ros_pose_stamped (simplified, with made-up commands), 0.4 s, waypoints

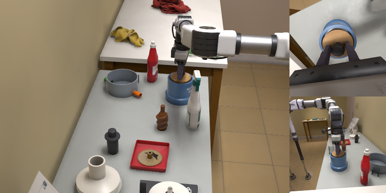R 713 -272 121, 0 1 -100, -2 100 1, 42. Base. Camera 514 1242 989, 19 -82 -54, -97 -24 1
pose: {position: {x: 0.7131, y: -0.2718, z: 0.1213}, orientation: {x: 0.009, y: -1.000, z: -0.004, w: 0.001}}
gripper: {position: 0.0424}
base: {forward: 0.0000, left: 0.0000, turn_left: 0.000}

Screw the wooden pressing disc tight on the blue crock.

pose: {position: {x: 0.7139, y: -0.2715, z: 0.1214}, orientation: {x: 0.445, y: -0.895, z: -0.006, w: -0.002}}
